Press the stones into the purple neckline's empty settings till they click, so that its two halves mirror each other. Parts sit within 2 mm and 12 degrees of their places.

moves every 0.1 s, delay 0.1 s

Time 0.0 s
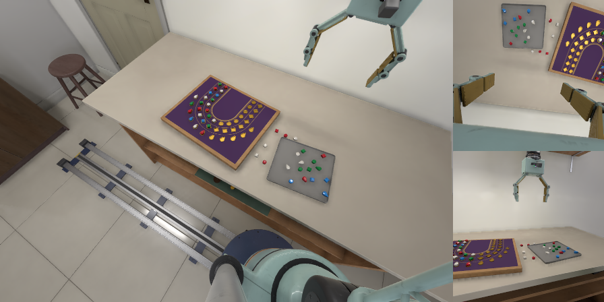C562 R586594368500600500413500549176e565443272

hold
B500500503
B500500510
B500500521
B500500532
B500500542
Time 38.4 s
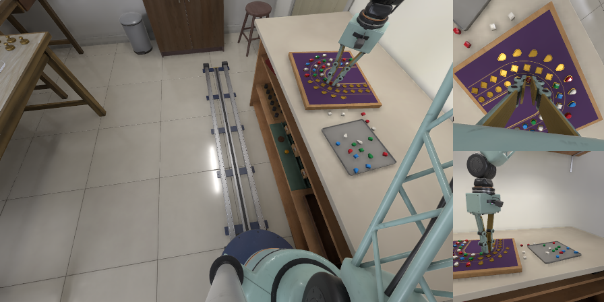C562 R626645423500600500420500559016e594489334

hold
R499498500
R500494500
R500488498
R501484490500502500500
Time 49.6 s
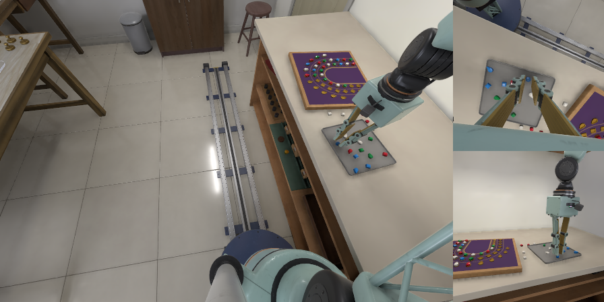C562 R613646341500600500460500592020e589456292

R500509500
R500510500
R501507500
R501504500
hold
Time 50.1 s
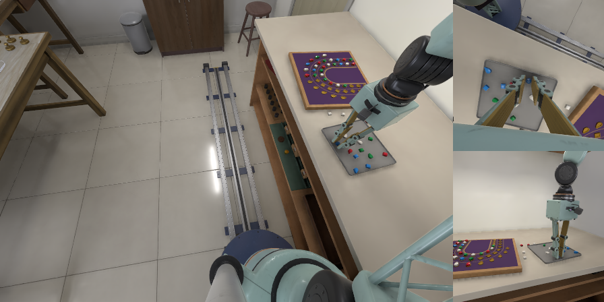C562 R613649341500600500460500592020e591458295

hold
R499500500500500500480
hold
R500500500
hold
hold
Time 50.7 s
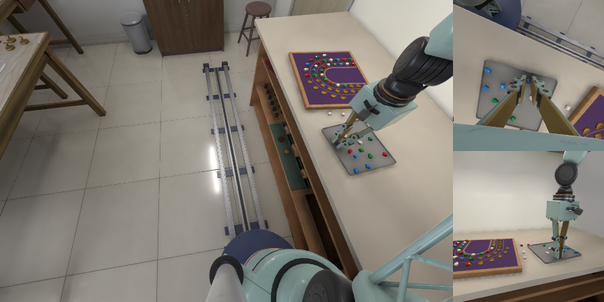C562 R613649341500600500460500592013e591458295

hold
hold
hold
R500494500
R501487502
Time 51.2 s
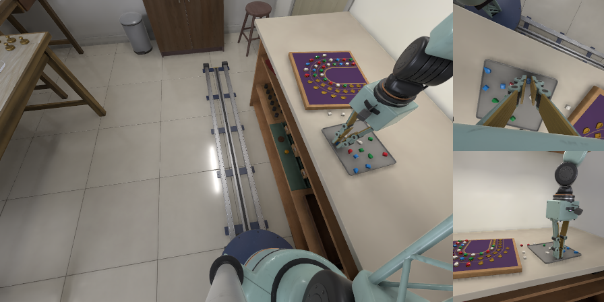C562 R613649340500600500460500592012e590457294

R504483508
R508483518
R513485528
R517486536
R520489542
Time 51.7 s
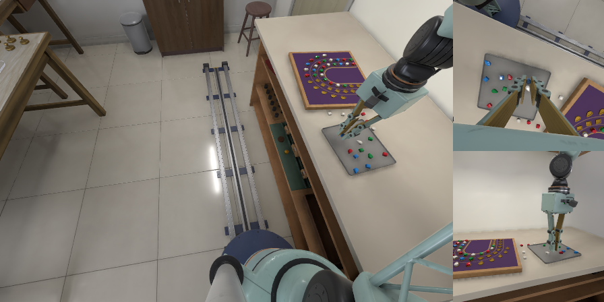C562 R617640349500600500460500592011e590457294

R522491546
R523496547
R523499547
R522501547
R522501547
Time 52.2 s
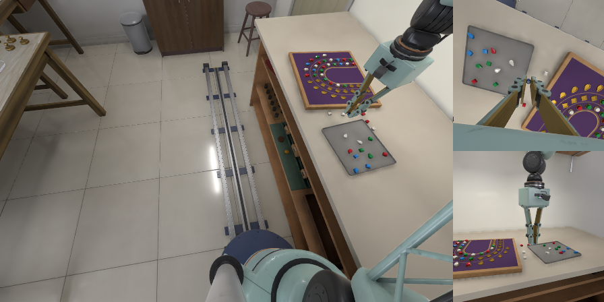C562 R628637373499600498460501592011e595466305

R522501547
R522500546
R523501547
R523501546
R521501544
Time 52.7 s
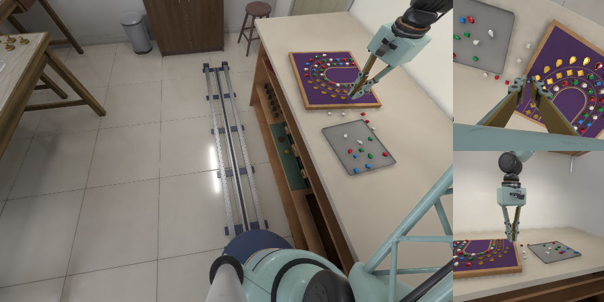C562 R641637401499600498460501592011e602478319

R519501540
R516505533
R512508526
R508508517
R505506510
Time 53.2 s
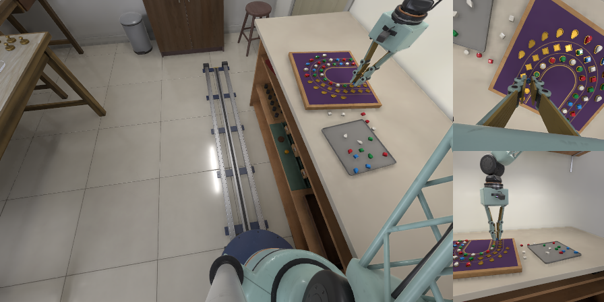C562 R648639416499600499460501592011e606490329

R502505504
R500503501
R500502500
hold
hold
